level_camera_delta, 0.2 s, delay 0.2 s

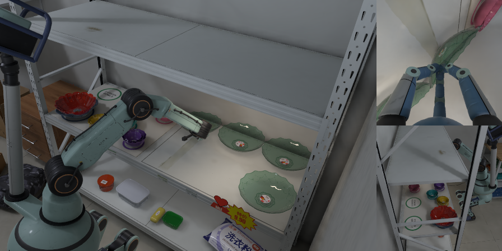R 99 987 1345, 2 62 78, 2 -78 62, 0, tips 0 -8 146, 5 5 146, -5 5 146. Base. Camera 1070, 2 58 82, 100 -4 0

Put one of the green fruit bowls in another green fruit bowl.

R502408499500500500526t500522486i473482476m525483477 B500500500
